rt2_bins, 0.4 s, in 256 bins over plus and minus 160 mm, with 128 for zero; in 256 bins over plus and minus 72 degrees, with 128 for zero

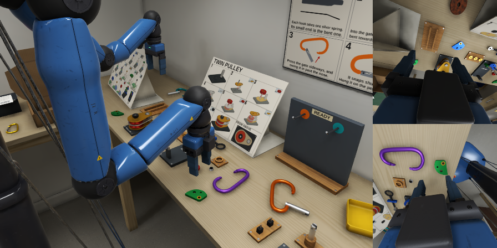R 373 -200 108, 3 1 -100, -98 -22 -3, 54. L 614 380 216, 0 0 -100, 0 -100 0, 94. Base. Camera -83 -731 652, 53 69 -49, 78 -63 -4

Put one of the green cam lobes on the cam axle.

0 116 123 94 128 130 133 110 128 128 128 128 128 128 0 128 128 128
